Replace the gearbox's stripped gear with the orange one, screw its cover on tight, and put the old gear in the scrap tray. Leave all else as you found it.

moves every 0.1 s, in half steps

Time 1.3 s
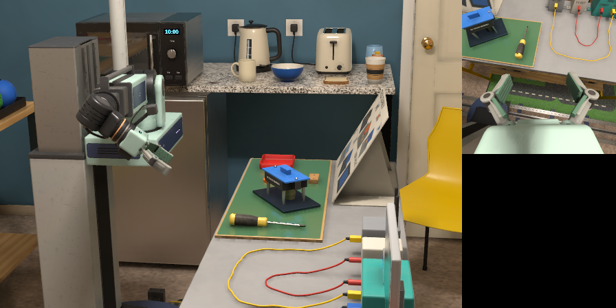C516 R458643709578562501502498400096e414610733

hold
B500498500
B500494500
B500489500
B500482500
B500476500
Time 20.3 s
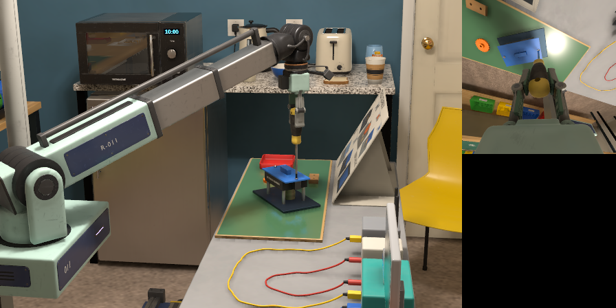C516 R541629764501600499527499404032e522579750

R500488500500510500500
R501484499500550500500
R501484499500598500500
R501490499501634501500
R500496500501650501500
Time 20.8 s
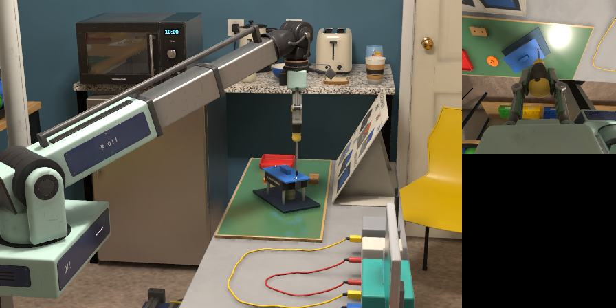C516 R541627764501600499484499401032e522577750

R500498500500654500500
R500500500500654500500
R500500500499654501500
R499500499500654500500
R499498499501656501500
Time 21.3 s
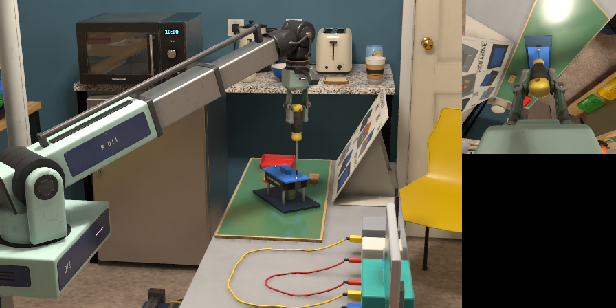C516 R541626764499600499405499469032e523577750

R499500499500656500500
R500500500501656501500
R500500500500654500500
R500500500500654500500
R499498499500654500500
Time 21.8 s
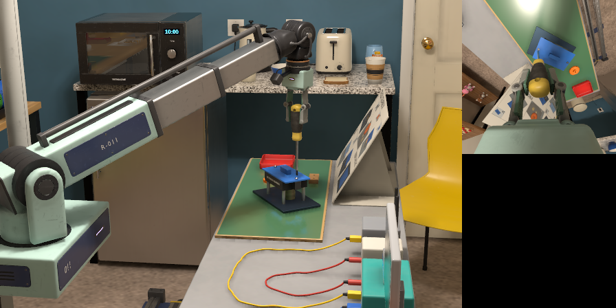C516 R541626764499600501423499564032e523577749

R500498500501656501500
R500500500501656501500
R500500500501656501500
R500500500500656500500
R499500501500656500500
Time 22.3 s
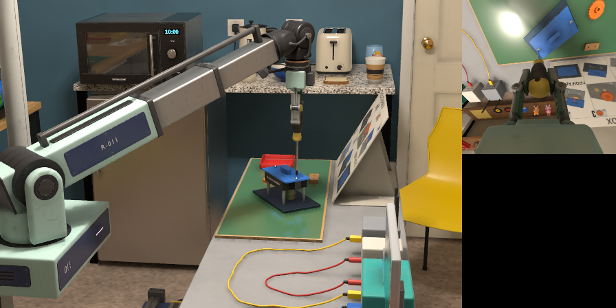C516 R541626764500600502534498594032e522577748

R499500501500654500500
R499504501500654500500
R500510500500646500500
R500516500500606500500
R500518500500550500500
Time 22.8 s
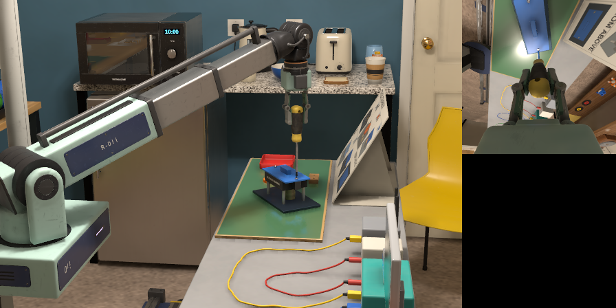C516 R541628764502600501598498518032e521578749

R500514500500472500500
R501508499500408500500
R501506499500366500500
R501506499500348500500
R501506499499344499500
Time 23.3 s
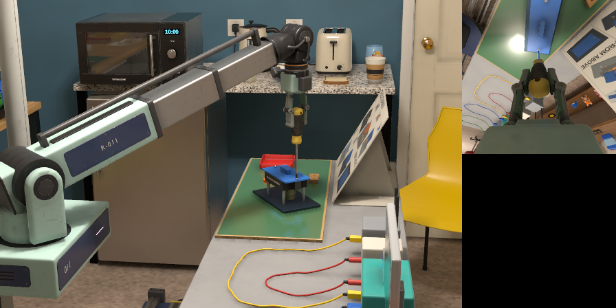C516 R541629764501600502575498566032e522579748

R501506499499344499500
R501506499499344499500
R501506499499342499500
R503506500499342499500
R503506500499342499500
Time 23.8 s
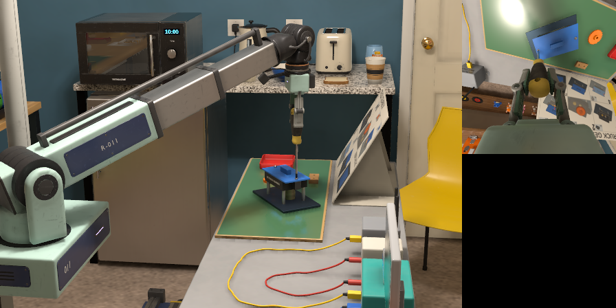C516 R541629764499600502485498599032e522579748

R503506500499342499500
R503506500499342499500
R501506501499342499500
R501506501499344499500
R501506501499344499500
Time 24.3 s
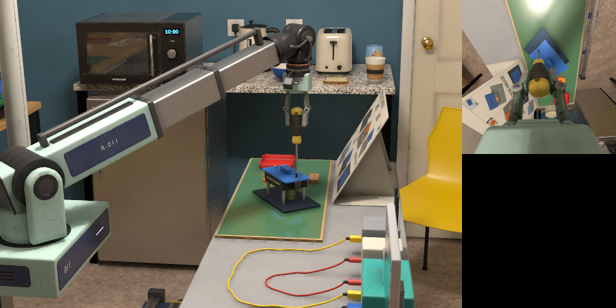C516 R541629764498600500402498519032e523579749

R501506501500342500500
R501506501500342500500
R501506501500342500500
R500506500500342500500
R500506500500342500500
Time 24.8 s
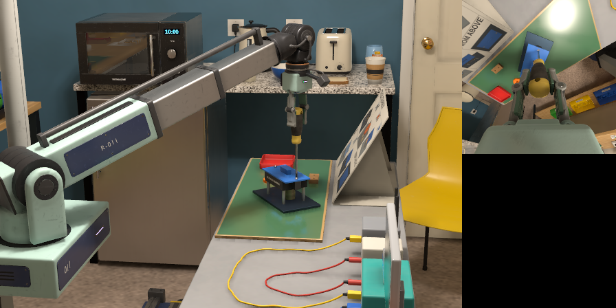C516 R541629764500600499439499421032e523579750

R500506500500342500500
R500506500500352500500
R500506500500392500500
R500506500500440500500
hold
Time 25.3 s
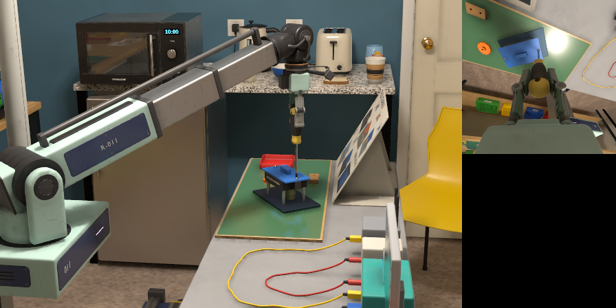C516 R541629764501600499524499403032e522579750

hold
hold
hold
R500496500
R500488500500506500500
R500484500500548500500
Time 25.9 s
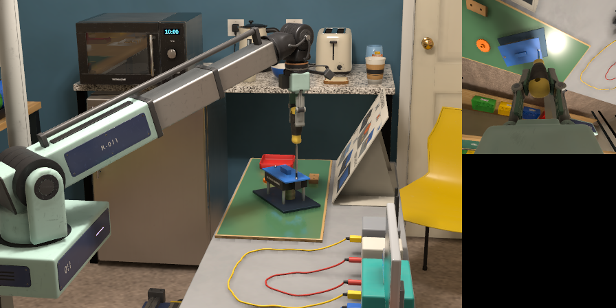C516 R541628764501600499524499403032e522578750

R500484500500596500500
R500490500500634500500
R500496500500650500500
R501498499500654500500
R501500499500656500500
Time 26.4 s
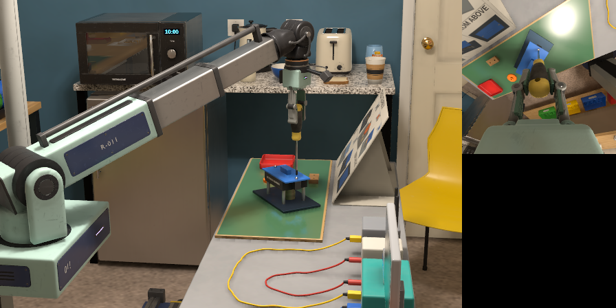C516 R541626764500600499435499424032e522576750

R501500499500654500500
R499500499501654501500
R499498499501654501500
R499498499501656501500
R500498500499656501500
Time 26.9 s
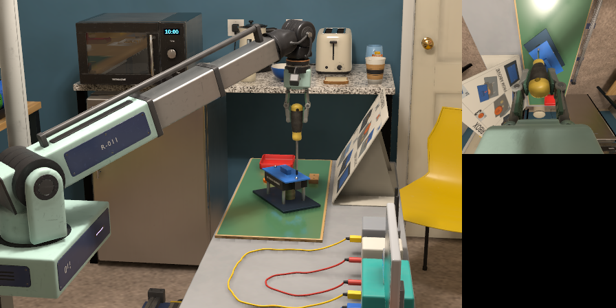C516 R541626764499600500403499524032e523576749

R500500500499656501500
R500500500500656500500
R499500499500654500500
R497500500500654500500
R499500501501654501500
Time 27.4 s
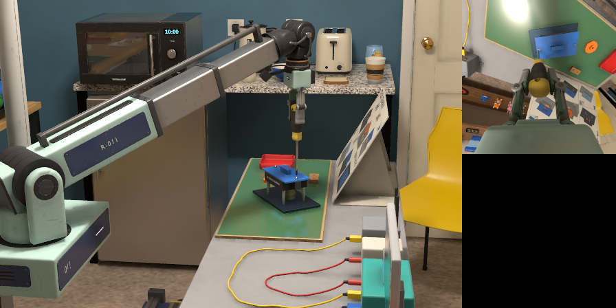C516 R541626764499600501478499598032e523576749

R499500501501656501500
R500500500500656500500
R500498500500656500500
R501500501500656500500
R501504501500656500500
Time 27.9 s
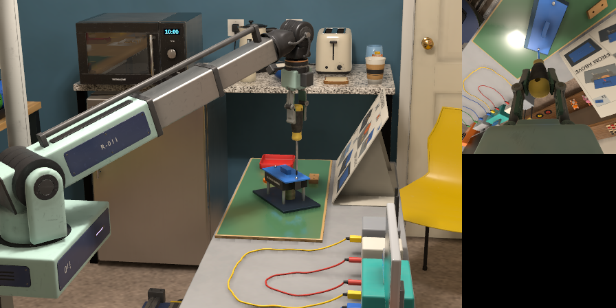C516 R541626764501600502578498562032e522576749

R500510500500646500500
R500516500500606500500
R499518501500550500500
R500514500500472500500
R500508500500408500500
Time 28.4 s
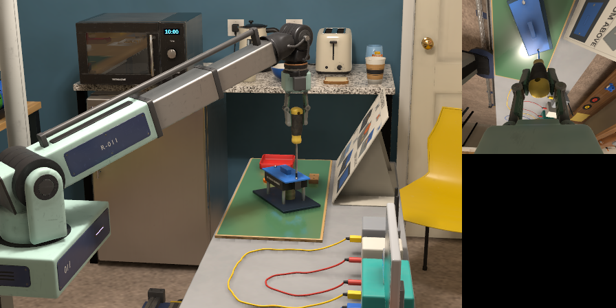C516 R541629764501600501598498522032e521578749

R501508499500366500500
R500506500500348500500
R500506500499344499500
R500506500499342499500
R501506499500342500500
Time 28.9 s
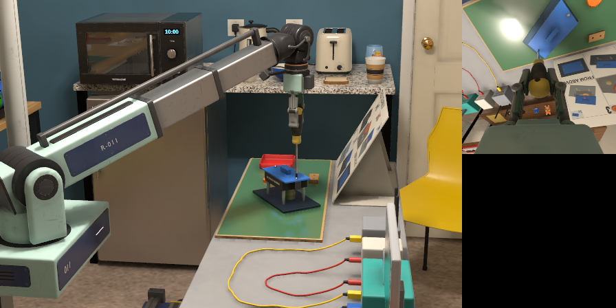C516 R541629764500600502528498596032e522579749

R501506499500342500500
R501506499500344500500
R501506499499344499500
R503506500499344499500
R503506500499342499500
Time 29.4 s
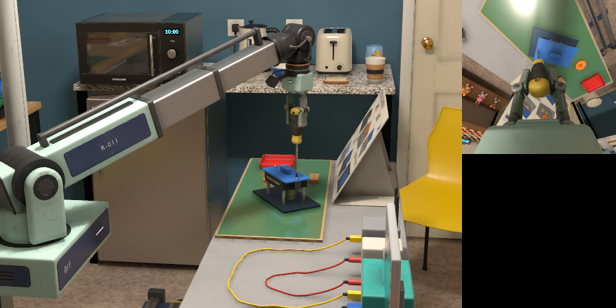C516 R541629764499600501427498568032e523579749

R503506500499342499500
R501506501499342499500
R501506501499344499500
R501506501499344499500
R501506501500342500500
